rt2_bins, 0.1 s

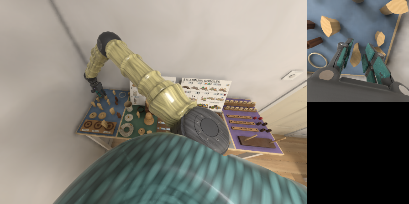R 924 -265 79, -4 -2 -100, 95 32 -5, 33. Base. Camera 97 -59 848, 38 -47 -79, -78 -63 0

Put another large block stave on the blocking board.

0 128 128 128 128 128 128 216 128 128 128
